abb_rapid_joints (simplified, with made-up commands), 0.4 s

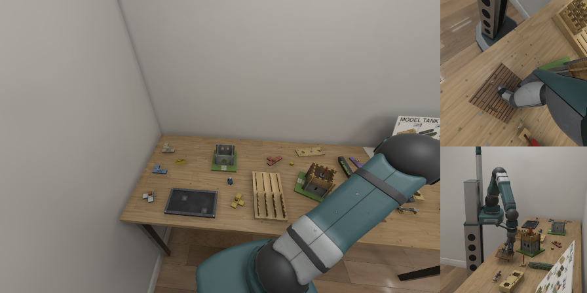R joints 72 42 93 45 -147, 201 -536 850, -15 -58 -80, 20 77 -60, 0, tips 51 52 112, 20 43 117, 6 43 74. Torso joints 598. Base. Camera 19 153 1552, 68 -17 -71, -24 -97 0
MoveAbsJ [72.1,41.9,92.9,45.1,-147.5], v10, fine, tool0;
g_MoveTo 0.0;
Set_thumb [51.1,51.6,112.3];
Set_index [19.7,43.1,116.9];
Set_middle [6.2,43.3,74.0];
Set_torso [598.0];
Set_base [0.0,0.0,0.0];

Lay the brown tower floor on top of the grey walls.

MoveAbsJ [71.6,34.0,91.9,54.0,-146.7], v200, fine, tool0;
Set_thumb [47.0,52.4,113.4];
Set_index [19.6,40.9,115.5];
Set_middle [6.2,43.3,73.9];
